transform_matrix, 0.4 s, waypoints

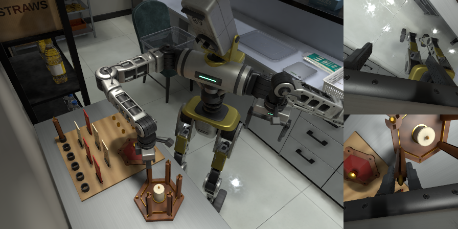R 440 -87 181, 0 1 -100, 78 62 0, 23. L 220 271 354, 0 0 -100, 0 -100 0, 110. Base. Camera 925 259 1010, -65 -33 -69, -48 88 3
right matrix: -0.621 0.784 -0.001 0.440 0.784 0.621 0.005 -0.087 0.005 0.002 -1.000 0.181; gripper: 0.023
left matrix: 1.000 0.001 0.000 0.220 0.001 -1.000 0.000 0.271 0.000 0.000 -1.000 0.354; gripper: 0.110
base: 0.000 0.000 0.000

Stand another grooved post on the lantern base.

right matrix: -0.622 0.783 -0.002 0.441 0.783 0.622 0.005 -0.087 0.005 0.002 -1.000 0.172; gripper: 0.000
